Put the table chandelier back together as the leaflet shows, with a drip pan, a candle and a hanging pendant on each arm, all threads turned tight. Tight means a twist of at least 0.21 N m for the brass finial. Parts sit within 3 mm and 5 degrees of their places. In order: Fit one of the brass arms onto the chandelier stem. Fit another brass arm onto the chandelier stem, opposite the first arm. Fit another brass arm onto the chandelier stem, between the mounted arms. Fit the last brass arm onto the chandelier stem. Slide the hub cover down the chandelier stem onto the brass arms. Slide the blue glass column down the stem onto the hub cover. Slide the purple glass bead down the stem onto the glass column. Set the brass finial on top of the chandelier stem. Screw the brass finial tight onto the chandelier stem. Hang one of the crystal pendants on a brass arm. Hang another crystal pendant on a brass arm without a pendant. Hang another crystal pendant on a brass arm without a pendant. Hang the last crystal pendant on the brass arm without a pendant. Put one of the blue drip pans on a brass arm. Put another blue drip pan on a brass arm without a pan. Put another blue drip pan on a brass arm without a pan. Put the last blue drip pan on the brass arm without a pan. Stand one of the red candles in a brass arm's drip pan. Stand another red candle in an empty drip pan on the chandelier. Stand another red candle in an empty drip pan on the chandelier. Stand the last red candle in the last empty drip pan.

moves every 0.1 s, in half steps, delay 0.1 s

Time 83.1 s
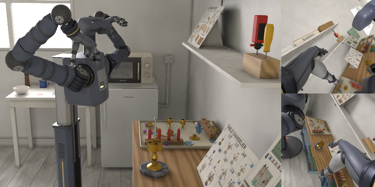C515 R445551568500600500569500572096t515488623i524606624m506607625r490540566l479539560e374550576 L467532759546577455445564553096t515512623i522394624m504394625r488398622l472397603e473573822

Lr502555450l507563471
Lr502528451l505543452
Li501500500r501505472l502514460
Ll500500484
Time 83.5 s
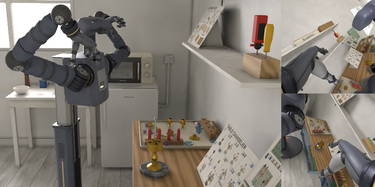C515 R445551568500600500569500572096t515488623i524606624m506607625r490540566l479539560e374550576 L467532759546577455445564553096t515512623i523394624m506394625r489460572l479463570e473573823

Lr500499497l501500498
L510514501501506502500t500499500i500501500m500501500r500500498l501500498
L525536504505516504500
L537554509507524505500t500498501i500503501l500499497
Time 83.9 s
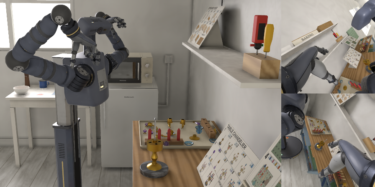C515 R445552568500600500570500572096t515488623i524606624m506607625r490540566l479539560e374550576 L468534759543578454446563556096t515512623i524395624m506394625r490460566l479462562e470576824

L544566512506530503500t500498501i500502501m500503500e400600501
L552578512507534505500t500496501i500503501m500501500
L567592509510540506500t500491502i500505501m500503500l500500499
L573600508513544507500t500497501i500502500m500503500l501500500
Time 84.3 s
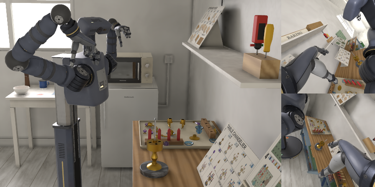C515 R444551569501600500569500572096t515488623i524606624m506607625r490540566l479539560e374550576 L478550761528582451459557571096t515509624i524398626m506396625r490460566l479461560e449598825

L572604510514546504500t500497500i500503500m500505500
L570606511514546504500t500499499i500503499m500505500
L570606511515546503500t500499499i500504500m500505500e517496502
L572604510516546500500t500497500i500504500m500505500
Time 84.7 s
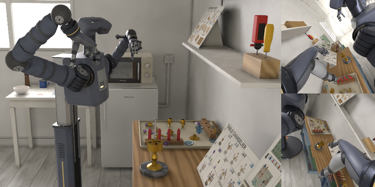C515 R445551568500600500569500572096t515488623i524606624m506607625r490540566l479539560e374550576 L493573763507588452485548586086t515503625i524404625m506402625r490460566l479461559e443605823

L571604509517544497500t500495500i500504500m500505500
L570606507516544496500t500490501i500505500r500500499l500500499
L568604508516546496500t500499500i500501500r500500501l499500500
L568604508515546494500t500497500i500505500m501505500l500500501
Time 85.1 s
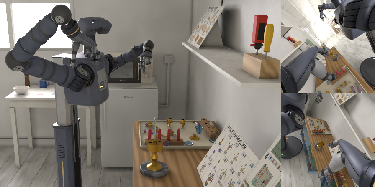C515 R445552568500600500569500572096t515488623i524606624m506607625r490540566l479539560e374550576 L508597766493593463518538591074t515497625i524409625m506407625r490460565l479461559e451598825

L568604508516546491500t500498499r500500501l500500501
L568604508516546491500t500497500m500505500
L568604508513546490500t500497500i500504500m500505500
L567604509512546489500t500495500i500505500m500505500
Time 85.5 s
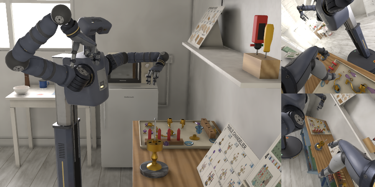C515 R445551568500600500570500572096t515488623i524606624m506607625r490540566l479539560e374550576 L523621768486596477550527582067t515495625i524413625m506412625r490460567l478461560e470585824

L567604509514546488500t500496500i500505500m500505500
L566604507511546487500t500497500i500505500m500505500
L566604507508546486500t500496500i500504500m500505500
L564602508507546484500i500505500m500505500
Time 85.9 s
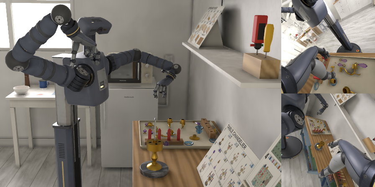C515 R445551568500600500570500572096t515488623i524606624m506607625r490540566l479539560e374550576 L537644770487599490578517561057t515491625i524419625m506418625r490460567l478461560e493578814

L564600508507546484500t500496500m500504500
L559596508507542484500t500496500i500504500m500504500
L552590508506538485500t500496500m500503500
L541576507502528487500t500496500
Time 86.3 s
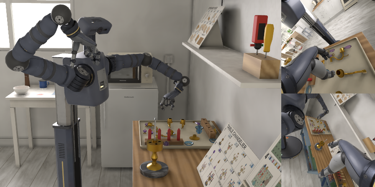C515 R445551568500600500570500572096t515488623i524606624m506607625r490540566l479539560e374550576 L552669773496600498596505529046t515485625i524424625m506424625r490460567l478461560e514586796

L523556504501514493500i500502500m500501500
L508534502t500491499i500505499m500505499r500499498l500500498
L503514501501502497500t500498500i500501500m500501500r500500499l501500500
Li500499500m500499500
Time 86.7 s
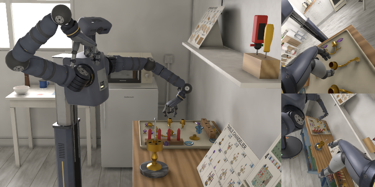C515 R445551568500600500570500572096t515488623i524606624m506607625r490540566l479539560e374550576 L555678774498600499597502522037t515480624i524428625m506427625r490460566l478461559e517590792

Lr500500501
hold
L500500500
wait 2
L497518499502498499500
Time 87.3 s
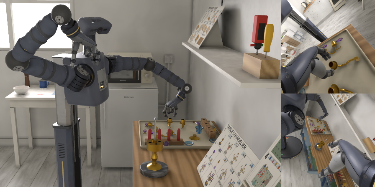C515 R445551568500600500569500572096t515488623i524606624m506607625r490540566l479539560e374550576 L556678773499600499598501522041t515481625i524426625m506425625r490460566l479461560e517590792

L497534499502496499500
L499534498
L499524498
L498512501
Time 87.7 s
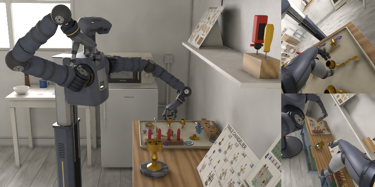C515 R445551568500600500570500572096t515488623i524606624m506607625r490540566l479539560e374550576 L555684773499600500597501524041t515481625i524425625m506425625r490460566l479461560e518593790

hold
L500500500
Lt500491500i500508500m500508500
Lt500487500i500512500m500512500
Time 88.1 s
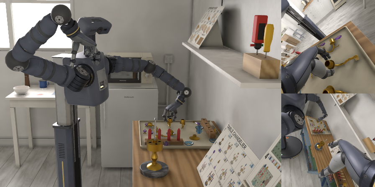C515 R445551568500600500569500572096t515488623i524606624m506607625r490540566l479539560e374550576 L555685773499600499597501524041t515481625i524426625m506425625r490460566l479461560e518594790

Li500511500m500512500
Lt500491498i500504499m500504499r500500499l500500499
Lt502481493i499507497m499508496r500500497l500500497
Lt503471489i498511496m499512494
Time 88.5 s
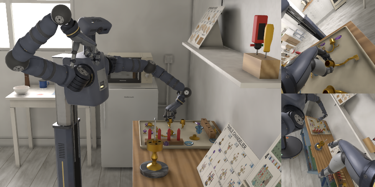C515 R445551568500600500569500572096t515488623i524606624m506607625r490540566l479539560e374550576 L555685773499600499597501524021t515471625i524436625m506434626r490460566l479461559e518594790

L500494500i498512496m499514494r500500497l501500497
L500484500t503472488i498514495m500516493r500500497l501500497e497480504
L500476500t502473488e497476506
L500476500t502474489m500515493r500500497l500500498e493482508
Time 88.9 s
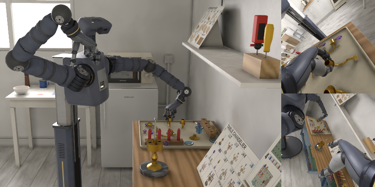C515 R445551568500600500569500572096t515488623i524606624m506607625r490540566l479539560e374550576 L555683773500600499597500523018t516468624i524436625m506434625r490460562l479461556e518593790

L498482501t502476490i498513496m499514494r500500497l500500498e495490507
Le497496504
L500498500t501477491i498511497m500513495r500499497l500499498
Lt501478492
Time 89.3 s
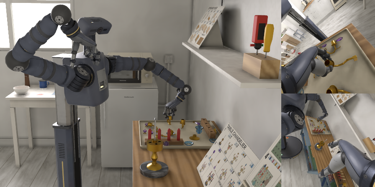C515 R445551568500600500569500572096t515488623i524606624m506607625r490540566l479539560e374550576 L555680773499600499597501524018t516468624i524437625m505434625r490460559l479461553e517591791

Lt501479492i498510497m501512495
Lt501480493i498509497r500499499l500499499
L500498500502500499500t500481493m500511496
L502498499i498508497r499499499l500499499
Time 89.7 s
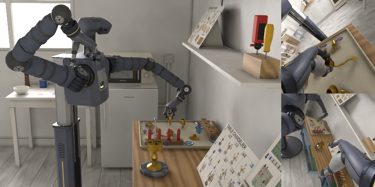C515 R445551568500600500569500572096t515488623i524606624m506607625r490540566l479539560e374550576 L555680773499600500597501524018t516469624i524437625m506434625r490459557l478459552e517591791

Lt500481493r499499499
hold
Lt501479493i498509497r500499499
Lt502478492m499512495
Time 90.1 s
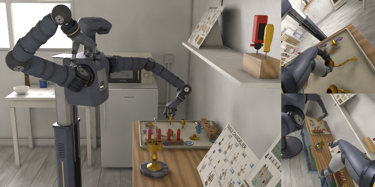C515 R445551568500600500570500572096t515488623i524606624m506607625r490540566l479539560e374550576 L555680773500600500597500524018t515469624i524437625m506434625r490458556l478459551e517591791

L499496498
L499480498
L501458497t502477491i499510496m500513495
L498434485500494500500t502476491i499511496
